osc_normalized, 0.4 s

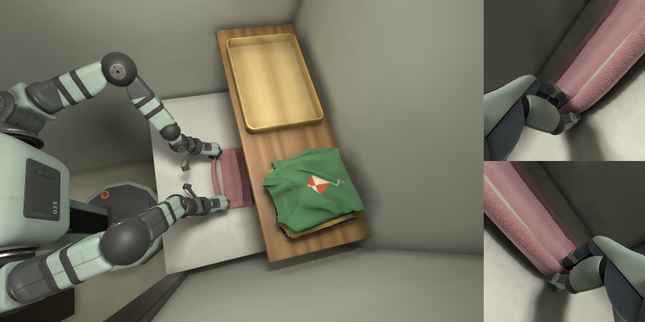R 583 -76 20, 17 1 -98, 98 2 17, 6, tips 13 27 105, 17 44 106, 4 46 105, -11 40 103. L 591 121 19, 18 -1 -98, -98 8 -18, 7, tips 13 -27 104, 18 -47 105, 3 -47 105, -11 -43 102. Base. Camera 539 -209 965, 16 29 -94, 97 -22 10

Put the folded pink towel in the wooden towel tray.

[0.008, 0.000, 0.026, 0.000, 0.000, 0.000, 1.00, -0.003, 0.007, 0.005, 0.000, -0.008, -0.003, -0.001, -0.012, -0.003, 0.000, 0.000, 0.000, 0.004, 0.002, 0.025, 0.000, 0.000, 0.000, 1.00, -0.003, -0.007, 0.002, 0.000, 0.000, 0.000, 0.000, 0.000, 0.000, -0.004, 0.007, -0.001, 0.000, 0.000, 0.000]
